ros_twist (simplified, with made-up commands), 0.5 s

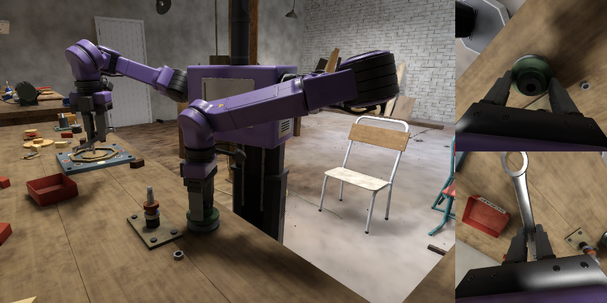R 442 -234 181, 0 0 -100, -57 82 0, 19. L 413 118 49, 0 0 -100, 95 32 0, 66. Base. Camera 876 499 379, -79 -53 -30, -55 83 -1

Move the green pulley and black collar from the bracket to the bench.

right_twist: {linear: {x: 0.000, y: 0.000, z: 0.000}, angular: {x: 0.00, y: 0.00, z: 0.00}}
right_gripper: {position: 0.001}
left_twist: {linear: {x: 0.000, y: 0.000, z: 0.053}, angular: {x: 0.00, y: 0.00, z: -0.02}}
left_gripper: {position: 0.066}
cmd_vel: {linear: {x: 0.000, y: 0.000}, angular: {z: 0.000}}
